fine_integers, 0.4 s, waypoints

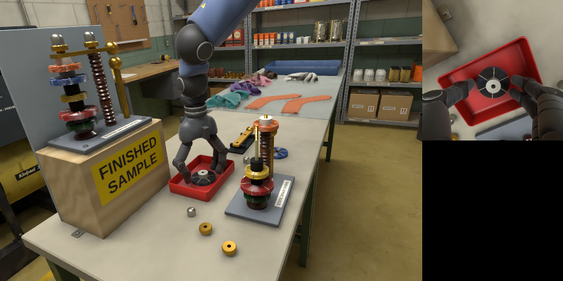R 670 -620 913, 0 -1 -100, -79 -61 1, 72, tips 0 -48 176, 15 47 178, -15 47 178. Base. Camera 560 31 1306, 11 -91 -41, -99 -8 -8
66968,-61969,91293,28149,-13793,42,7233,0,-4816,17643,1517,4670,17789,-1517,4666,17778,0,0,0

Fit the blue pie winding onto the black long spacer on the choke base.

65477,-62755,96250,27936,-14229,69,8754,0,-5547,17642,1517,5349,17789,-1517,5445,17784,4,3,0
